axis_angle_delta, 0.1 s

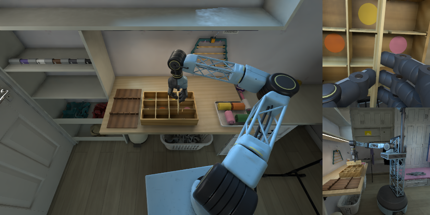R 650 -10 175, 0 -11 -99, -14 -98 11, 0, tips 0 -10 175, 30 12 178, 0 11 177, -30 9 178. Base. Camera 15 193 885, 62 -9 -78, -14 -99 0

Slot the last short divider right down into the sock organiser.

position: -1.1 -3.2 -0.4; rotation: 0.07 1.00 0.03 0.5; thumb: 0.0 2.8 -1.6; index: 0.0 -1.6 -0.7; middle: 0.0 -1.6 -0.7; ring: 0.0 -1.5 -0.8
